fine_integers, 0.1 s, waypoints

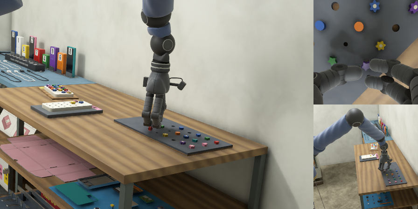R 409 -796 32, 0 0 -100, -90 43 0, 7, tips 0 -17 159, 15 15 161, -15 10 159. Base. Camera -1001 -502 429, 95 -20 -22, -18 -98 9
40894,-79624,3201,-16685,26561,19,703,0,-1715,15883,1517,1506,16069,-1517,970,15919,0,0,0

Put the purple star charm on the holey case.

41932,-78306,5357,-16930,26415,38,342,0,-1458,15779,1517,1186,15936,-1517,958,15906,-3,-4,-2
